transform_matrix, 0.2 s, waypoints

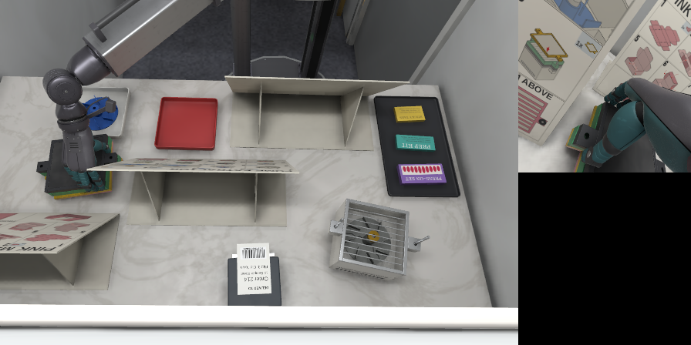R 657 -535 71, -4 7 -100, 100 -6 -4, 90, tips 15 -7 123, 20 97 121, 4 99 123, -13 102 120, -28 93 103. Base. Camera 1035 -166 902, -40 4 -92, 3 100 3
matrix: 0.061 0.997 -0.038 0.657 0.996 -0.058 0.073 -0.535 0.070 -0.043 -0.997 0.071; gripper: 0.090; thumb: 0.015 -0.007 0.123; index: 0.020 0.097 0.121; middle: 0.004 0.099 0.123; ring: -0.013 0.102 0.120; little: -0.028 0.093 0.103
base: 0.000 0.000 0.000

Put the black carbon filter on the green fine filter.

matrix: 0.061 0.997 -0.040 0.660 0.996 -0.058 0.073 -0.534 0.070 -0.044 -0.997 0.088; gripper: 0.093; thumb: 0.017 -0.020 0.116; index: 0.021 0.109 0.116; middle: 0.004 0.110 0.120; ring: -0.013 0.110 0.117; little: -0.028 0.101 0.099
